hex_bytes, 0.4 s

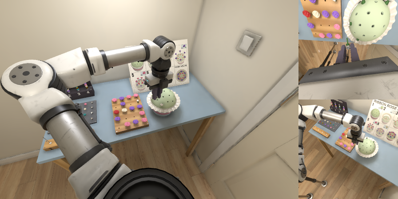R 34 414 416, -6 100 -4, 85 7 53, 15. Base. Camera 1379, 0 72 69, 100 0 0

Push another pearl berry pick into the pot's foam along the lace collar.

5BEB237B57F3B11653E50800800800
